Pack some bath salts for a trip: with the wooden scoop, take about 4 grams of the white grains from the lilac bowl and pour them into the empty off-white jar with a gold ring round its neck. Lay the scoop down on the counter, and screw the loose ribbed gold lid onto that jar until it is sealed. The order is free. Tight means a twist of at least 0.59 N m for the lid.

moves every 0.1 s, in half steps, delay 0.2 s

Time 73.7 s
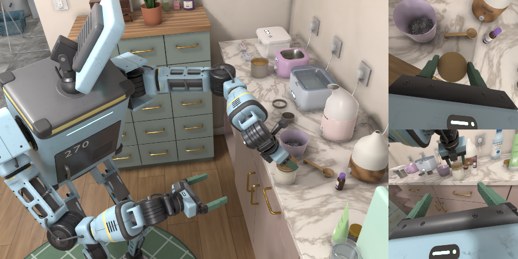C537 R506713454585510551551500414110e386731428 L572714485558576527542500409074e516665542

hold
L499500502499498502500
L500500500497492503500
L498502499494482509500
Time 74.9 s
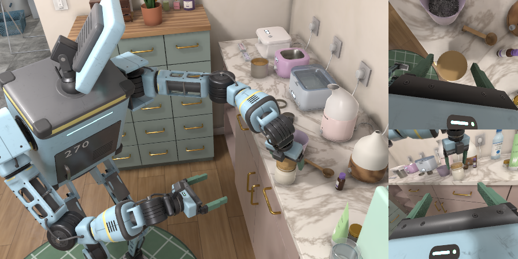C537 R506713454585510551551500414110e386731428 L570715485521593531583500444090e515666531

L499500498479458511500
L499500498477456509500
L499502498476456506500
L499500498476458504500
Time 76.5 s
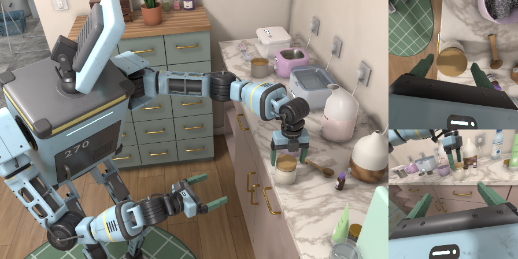C537 R506713454585510551551500414110e386731428 L570716484500600500600500509090e516669538

L500500500500500500493
L500500500
L500500500500500500493
hold
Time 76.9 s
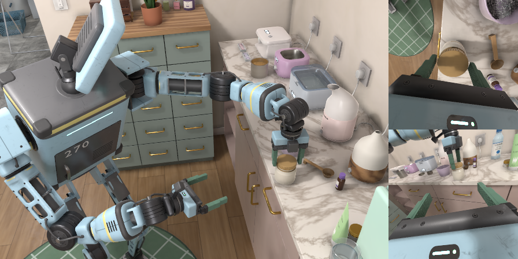C537 R506713454585510551551500414110e386731428 L569716484500600500600500509076e516669538

L500500500500500500493
hold
L500500500500502500493
L500500500500512500500
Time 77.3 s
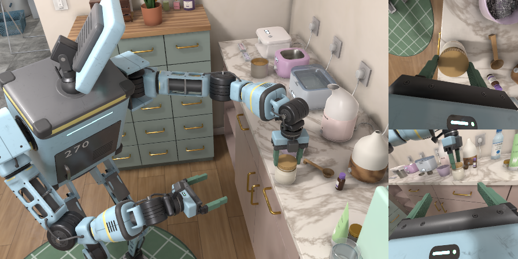C537 R506713454585510551551500414110e386731428 L569716484500600500600500509066e516669538

L500502500500530500493
L500504500500560500504
L500504500500588500500
L500506500500604500500
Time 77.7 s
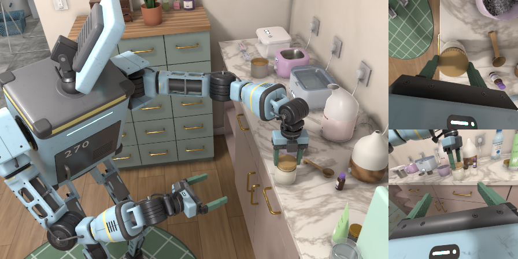C537 R506712454585510551551500414110e386731428 L569716484500600500600500492065e516669538

L500508500500608500500
L500510500500608500500
L500510500498608499500
L500510500498608499500
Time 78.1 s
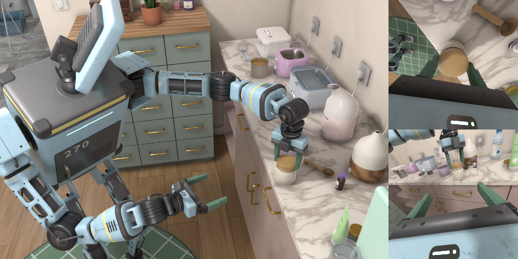C537 R506712454585510551551500414110e386731428 L569716484500600500559500419066e516669538

L500510500500608500500
L500510500500610500500
L500508500498610501500
L499508502498608501500
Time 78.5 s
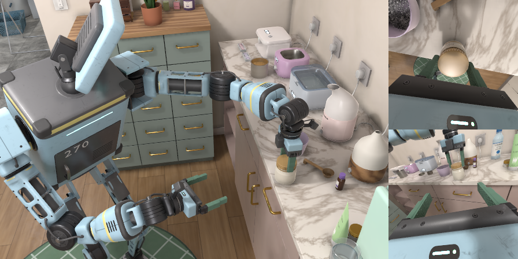C537 R506713454585510551551500414110e386731428 L569716484500600501493501400066e516669538

L500508500498608499500
L500508500500608500500
L500508500499608502500e500492500
L500508500499608502500
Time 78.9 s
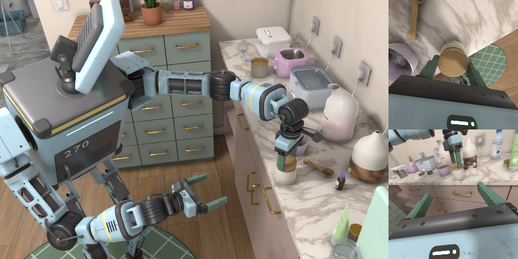C537 R506712454585510551551500414110e386731428 L569716484501600500423501437066e516668538

L499508502498608501500
L499508502498610501500
L500506500499610502500
L500506500500608500500
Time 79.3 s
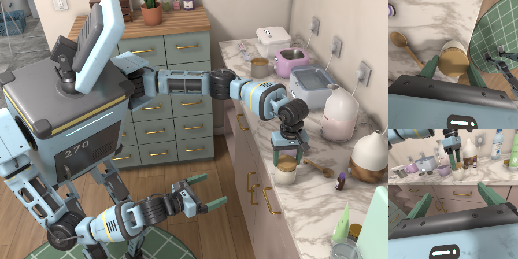C537 R506712453585510551551500414110e386731428 L569716484500600500402500522066e516667539

L500506500500608500500
L499506502499602502500
L500506500499590502500
L500506500499570502500
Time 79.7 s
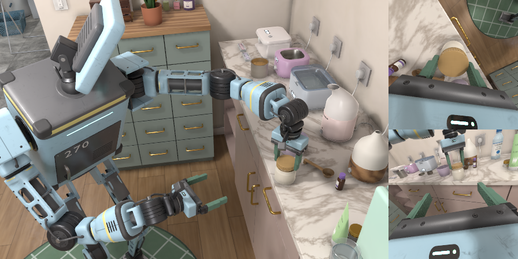C537 R506712454585510551551500414110e386731428 L569717484501600500439500580066e516667539

L500506500500552500500
L500506500500540500500
L502506501499536502500
L502506501499526502500
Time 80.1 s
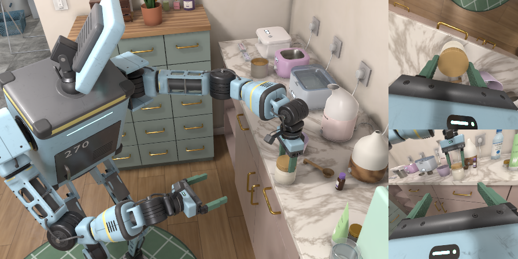C537 R506712454585510551551500414110e386731428 L569717484501600500483500599066e516667539

L500506500500516500500
hold
hold
R504504501 L498498499
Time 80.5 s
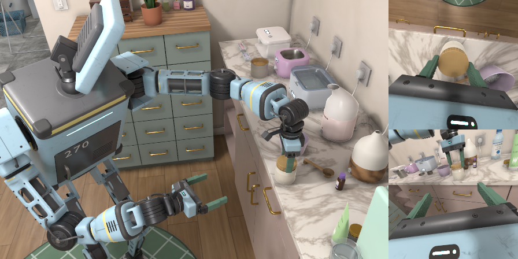C537 R506712454585510551551500414110e386731428 L569717484500600500500500600066e516667539

R509508504 L495490497499498502500
R518514511 L487478493500496500500
R525520515 L474468487500494500500
R527522517 L455470482500492500500
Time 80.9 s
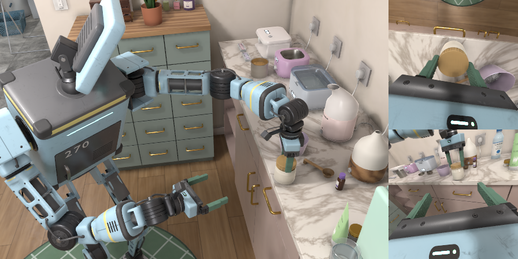C537 R508714454585510551551500414110e387731429 L568715483500600500499500600066e516666539

R529522516 L441478474500490500500
R529514516 L429486469500490500500
R529508516 L426492468499490502500
R527506517e526488521 L422498467501490502500
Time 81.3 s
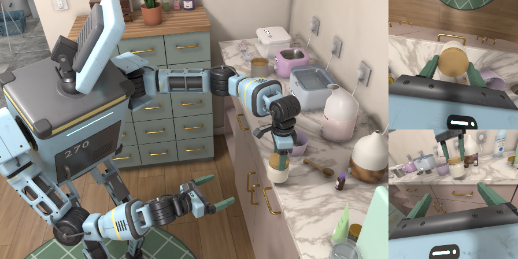C537 R514718458585510551551500414110e392729433 L558710479501600500493500600066e516665543

R525506515 L422498467501490502500
R520504509 L424498468500490500500
R513500505 L426500468500490500500
R505500503 L433500470499490502500e499496487
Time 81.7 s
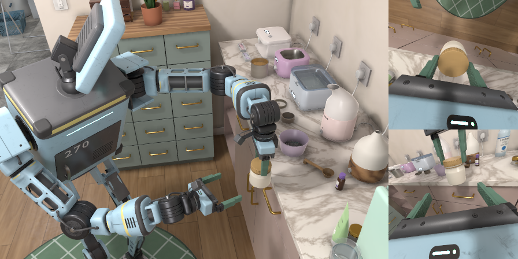C537 R519719461585510551552500414110e397726436 L541709471500600500486500599066e516666542

L443500473499492502500
L453500475500494500500
L459500477500494500500
L460500477500494500500
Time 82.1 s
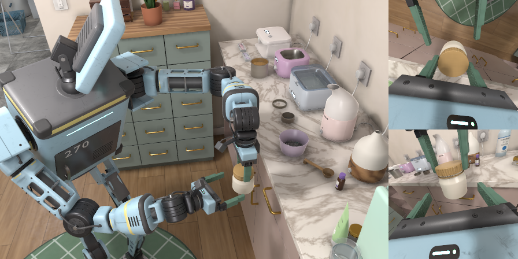C537 R521719462585510551551500414110e397726437 L527709464500600500478500598066e516666539

L464500480500496500500
L473500485500496500500
L484500490
hold
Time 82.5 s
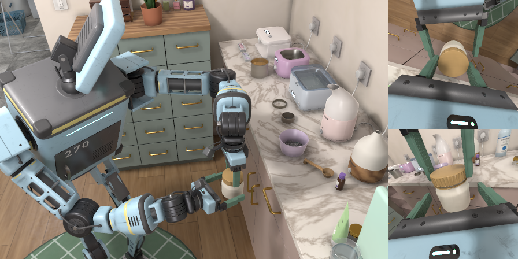C537 R520719462585510551551500414110e397726437 L520709460500600500475500597066e515666535

L498500499
hold
hold
hold
R501500498500500500493
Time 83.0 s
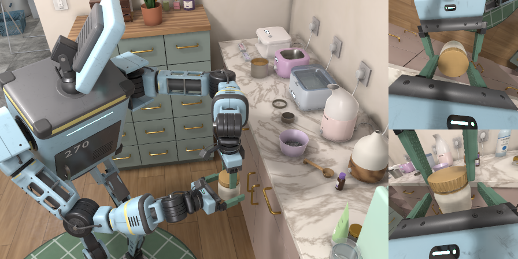C537 R520719462585510551551500414110e397726437 L518709459500600500474500597066e515666535

hold
R500500500500500500493
R500500500500500500493
R500500500500500500493
R500500500500500500493
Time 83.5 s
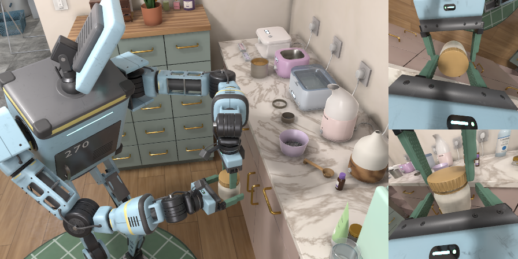C537 R521719462585510551551500414096e397726437 L518709459500600500474500597066e515666535

R500500500500500500493
R500500500500500500493
R500500500500500500493
R500500500500500500493
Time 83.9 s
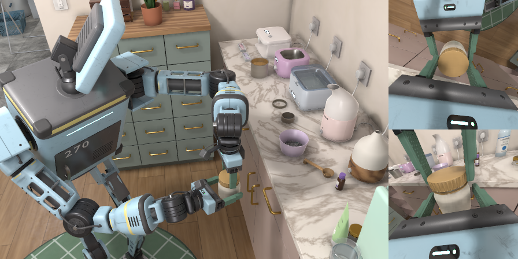C537 R521719462585510551551500414082e397726437 L518709459500600500474500597066e515666535

R500500500500500500493
R500500500500500500493
R500500500500500500493
hold
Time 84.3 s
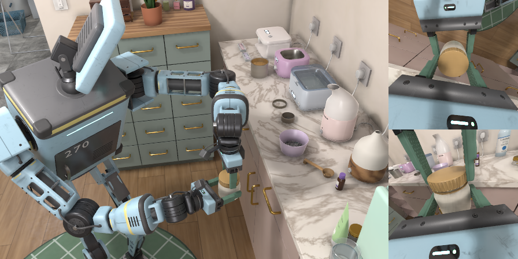C537 R521719462585510551551500414071e397726437 L518709459500600500474500597066e515666535

hold
R500500500500500500493 L500498500500504500500
R500500500500500500504 L500498500500508500500
L498500499499516502500
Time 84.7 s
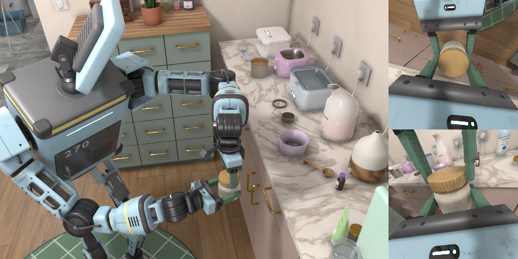C537 R521719462585510551551500414071e397726437 L518709459500600500475500597066e515666535

L498500499501524502500
L498500499502524501500
L498500501500522500500
hold
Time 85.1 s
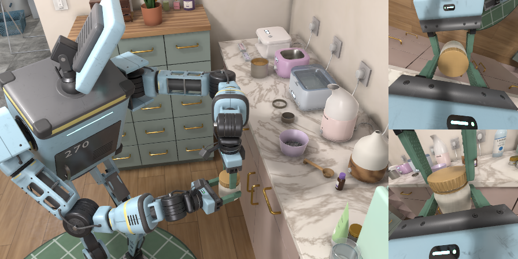C537 R521719461587510547548500412071e397727437 L519709459500600500481500598066e515666535

hold
hold
R497500503498490501539
hold
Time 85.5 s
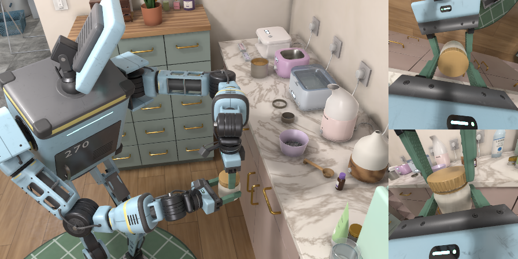C537 R521719461587510548548500412071e397727437 L518709459500600499486501599066e515666535

hold
hold
hold
L500498500
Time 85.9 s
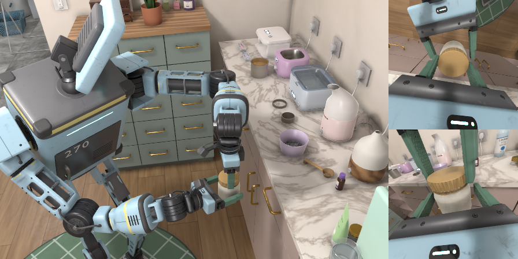C537 R521720462586511551551500414110e397726437 L518709459500600500490500600066e515666535

L502498501
R495498497 L507498504
R489496493 L516500510
R482496489 L532500519
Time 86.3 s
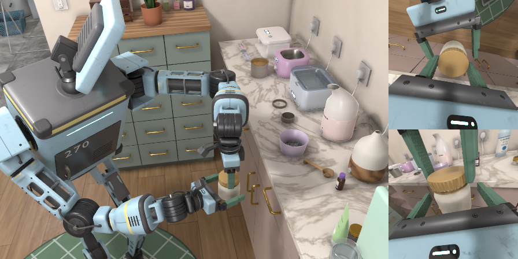C537 R520719461585511551551500414110e397726436 L519709460500600500490500599066e515666535

R475494485 L549500527
R471490484 L560500532
R471490484 L566500534
R478494488 L573500536
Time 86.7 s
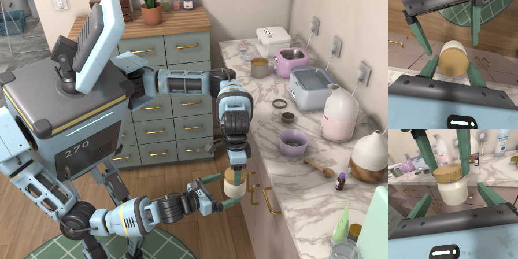C537 R516718459585511551551500414110e393728433 L527709464500600500490500599066e516666540

R488498491 L582500536
R495498497 L585500537
L586500535501500498500
L584502534
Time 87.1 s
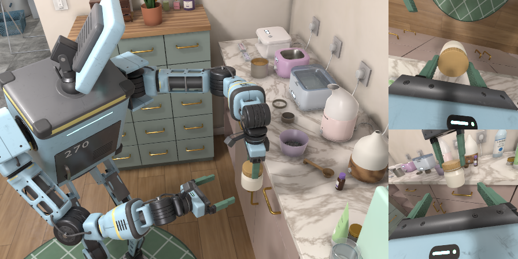C537 R512717457585511551551500414110e390730432 L543709472499600500490500599066e516666543

L582506536
L576518532
L567526530
L544530520
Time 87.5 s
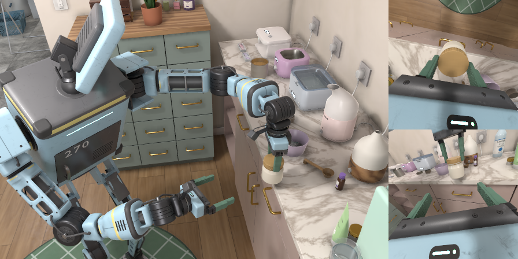C537 R512717457585511551551500414110e390730432 L561710480499600500490500599066e516666541

L522526510
L508518502
L502508501
hold
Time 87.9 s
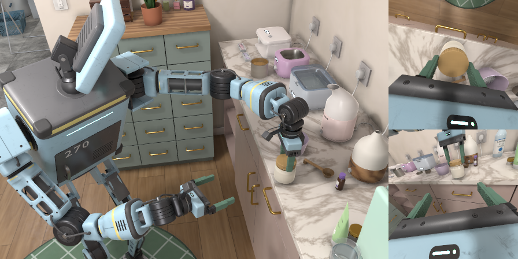C537 R512717457585511551551500414110e390730432 L569717484500600500490500599066e516668539

hold
L500502500500500500524
hold
hold
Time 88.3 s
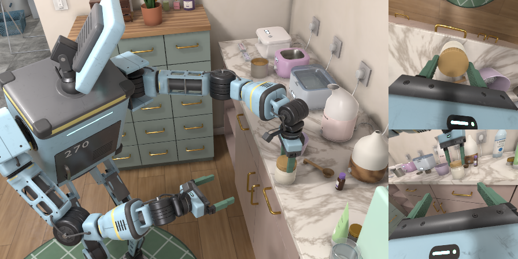C537 R512717457585511551551500414110e390730432 L569717484500600500490500599074e516668539

L500500500
L500496500
L500490500
L500476500
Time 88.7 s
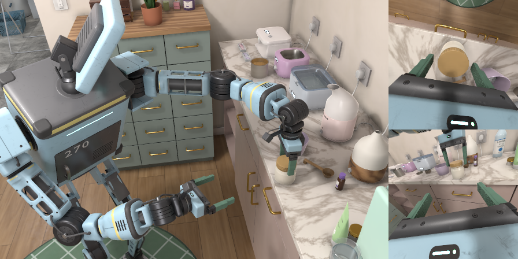C537 R512717457585511551551500414110e390730432 L569717484500600500490500599090e516668539

L498460501
L491448504
L479446509
L467444516e503476536
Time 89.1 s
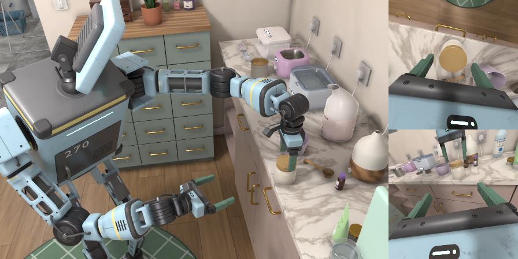C537 R512717457585511551551500414110e390730432 L568709484500600500490500599090e516664539

L457446524e502476548
L457454522
L469470515
L483484508
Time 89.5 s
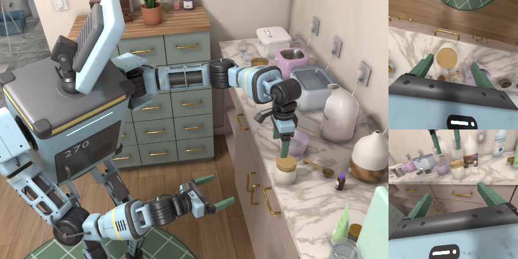C537 R512717457585511551551500414110e390730431 L560698488501600500490500599090e516660549

L493494502
hold
hold
hold
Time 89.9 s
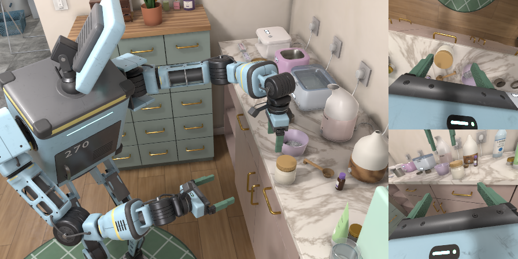C537 R512717457585511551551500414110e390730432 L558696489500600500490500599090e516659551

hold
hold
hold
hold
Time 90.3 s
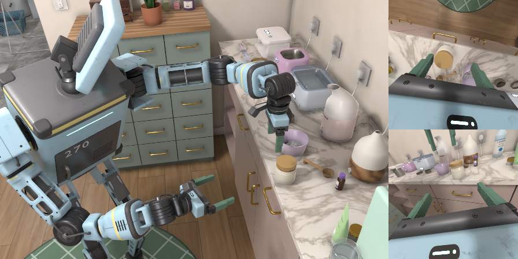C537 R512717457585511551551500414110e390730432 L558696489500600500490500599090e516659551

hold
hold
hold
hold
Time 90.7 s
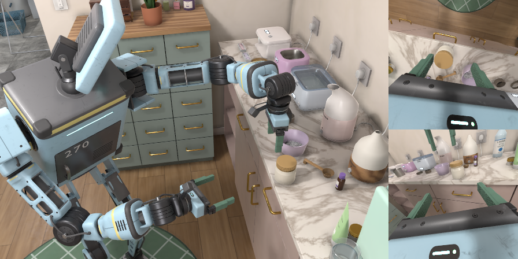C537 R512717457585511551551500414110e390730432 L558696489500600500490500599090e516659551

done
